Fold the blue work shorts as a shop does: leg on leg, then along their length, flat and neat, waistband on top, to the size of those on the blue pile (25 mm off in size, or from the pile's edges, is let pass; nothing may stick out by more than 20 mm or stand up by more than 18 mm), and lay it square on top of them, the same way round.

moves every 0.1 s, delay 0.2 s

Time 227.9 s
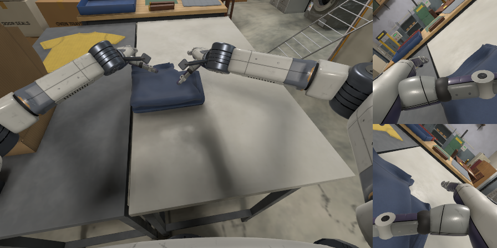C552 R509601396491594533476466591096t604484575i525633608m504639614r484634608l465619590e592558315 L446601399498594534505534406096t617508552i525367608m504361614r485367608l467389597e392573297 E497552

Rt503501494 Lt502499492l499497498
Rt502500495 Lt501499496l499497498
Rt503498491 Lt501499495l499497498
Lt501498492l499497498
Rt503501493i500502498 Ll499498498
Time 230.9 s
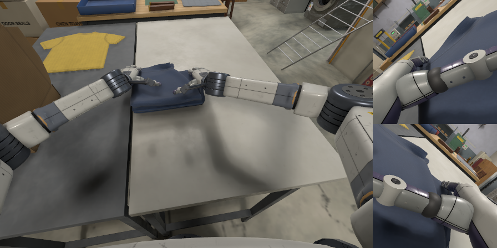C552 R510623395491594533476466591096t622501531i525634608m504639614r484634608l464619590e590570314 L446623398498594534505534406096t623496533i525367608m504361614r485367608l465382591e394583295 E497552

hold
R500502501 L499502500
R500503501 L499504500
R500504501 L500505500
R500504500 L501504500
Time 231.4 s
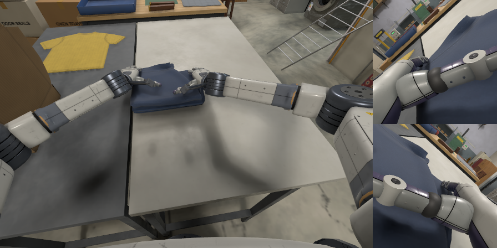C552 R510624396491594533476466591096t622501531i525634607m504639614r484634608l464619590e590570314 L446624398498594534505534406096t623497533i525367608m504361614r485367608l465382591e394583295 E497552

R500504500 L500503500
hold
hold
hold
R500496501 L500496501
R501489500 L500489501
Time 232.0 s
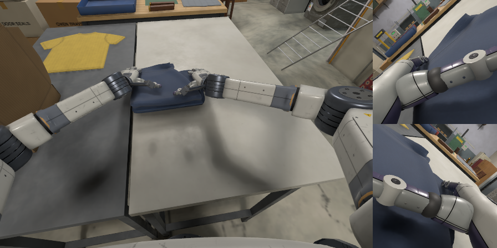C552 R510625396491594534476465591096t622501531i525634607m504641613r484634608l464619590e589571314 L446625399498594535505535406096t623497533i524366607m504360613r485366608l465382591e394584295 E497552

R502481500 L501481500e496487503
R504476499 L502476499
R509476496501499500500e511484498 L507476499500501500500
R516481494501498500500 L513482500
R522486494 L517486501501501500500
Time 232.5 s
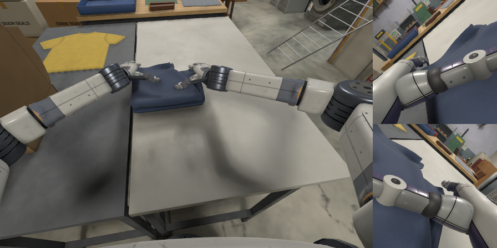C552 R511618396491594533476466591096t622501531i525634607m504640614r484634608l464619590e591568314 L446618398498594534505534406096t623497533i524367608m504360614r485366608l465382591e393580295 E497552

R525489493501499501500 L520489500501502500500
R525490492501499501500 L520490500
R524491492501499500500 L521492501
R525492492501499500500 L522494502501501500500
R526494492501499500500e522492484 L523496503
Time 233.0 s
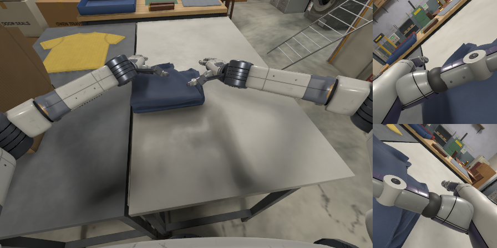C552 R523609392490593535474463589096t622501531i525634607m504640614r484634608l464619590e603563308 L456610398499594535503535407096t623497533i524367608m504360614r485366608l465382591e397578299 E497552

R525495491501498501500 L524498503501501500500
R524495491501498501500 L526500503501502500500
R524496491501498500500 L527502504501502500500e518500509
R522497491501498500500 L526503504501502500500e518499509
R517499493501499501500 L521502504
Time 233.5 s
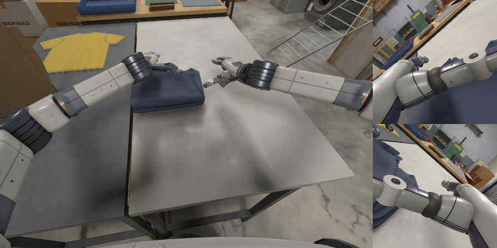C552 R536606387488592537472461588096t622501531i525634607m504640614r484634608l464619590e614560299 L469608400500593537500537407096t623497533i524367608m504360614r485366608l465382591e405578304 E497552

R512500495501499501500 L515502502500501500500
L508501501
R501500499
hold
hold
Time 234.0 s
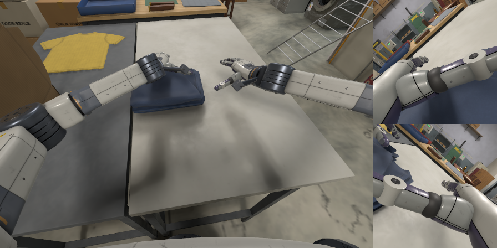C552 R543606384487591539470459586096t622501531i525634607m504640614r484634608l464619590e621559293 L477609401500593537499537407096t623497533i524367608m504360614r485366608l465382591e412579307 E497552

L500503500
L500506501
L500509501
L500510502
L500512502
